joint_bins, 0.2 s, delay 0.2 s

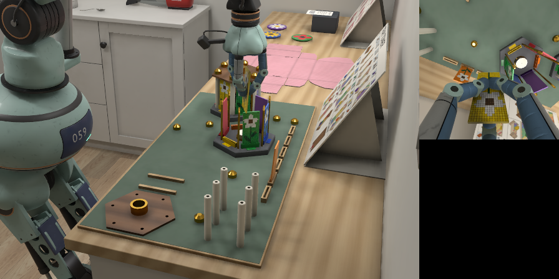R joints 0 24 95 1 53 -87, 510 7 209, 2 2 -100, 7 100 2, 1, tips 0 -8 146, 6 3 146, -9 5 146. Torso joints 286. Base. Camera 767 -1017 634, -28 84 -46, 95 32 0

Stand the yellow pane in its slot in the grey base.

118 118 139 127 127 118 0 128 128 128 128 128 128 128 128 128 128 128 128 128
